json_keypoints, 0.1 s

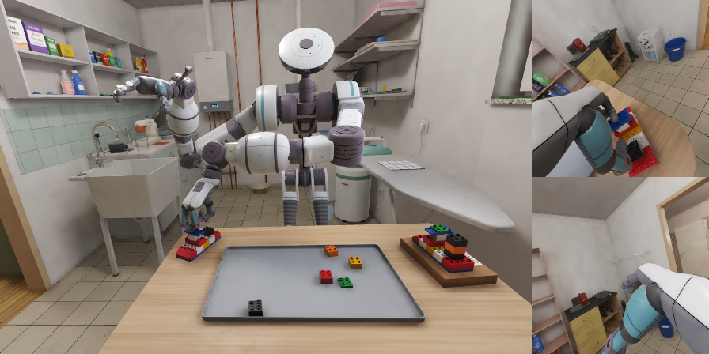R 567 -547 495, 82 20 -54, 45 -80 39, 119, tips 21 -14 152, 30 130 154, 6 130 155. L 634 -382 75, -7 3 -100, -93 35 7, 24, tips 24 -27 133, 25 -89 134, 9 -54 93. Camera 1380 -53 482, -95 -12 -29, -11 99 -5
{"right": {"points": [468.8, -571.0, 560.0, 535.9, -491.6, 468.2, 598.3, -603.2, 522.6], "thumb": [21.3, -13.6, 151.9], "index": [29.9, 129.6, 153.6], "middle": [5.7, 130.3, 154.5]}, "left": {"points": [642.3, -385.5, 195.2, 613.6, -374.2, 77.1, 655.1, -389.8, 73.9], "thumb": [23.8, -26.5, 133.1], "index": [25.0, -88.7, 134.1], "middle": [8.8, -54.0, 92.9]}}

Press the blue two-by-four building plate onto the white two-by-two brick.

{"right": {"points": [469.0, -571.2, 559.6, 536.1, -491.8, 467.8, 598.5, -603.4, 522.1], "thumb": [21.2, -13.5, 151.9]}, "left": {"points": [642.8, -385.7, 182.1, 613.1, -373.9, 64.3, 655.6, -389.9, 60.7], "index": [24.9, -89.9, 135.2], "middle": [8.8, -54.0, 93.1]}}
